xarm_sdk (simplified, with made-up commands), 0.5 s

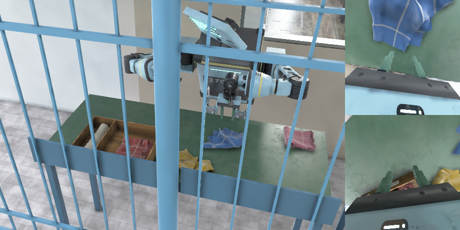R 485 -243 137, 0 0 -100, 29 96 0, 55. L 416 60 92, 0 0 -100, 0 -100 0, 45. Base. Camera 1953 208 1170, -79 -23 -58, -28 96 0
right.set_servo_cartesian([485.4, -243.3, 137.1, 179.7, 0.0, 163.2])
right.set_gripper_position(425)
left.set_servo_cartesian([416.3, 59.5, 91.5, 179.8, 0.2, 0.0])
left.set_gripper_position(345)
base.move(0.0, 0.0, 0.0)

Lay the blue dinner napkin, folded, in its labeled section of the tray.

right.set_servo_cartesian([529.4, -155.3, 125.4, 179.7, 0.3, 159.2])
right.set_gripper_position(363)
left.set_servo_cartesian([416.4, 59.7, 91.5, 179.8, 0.2, 0.0])
base.move(-0.1, 0.0, 0.0)
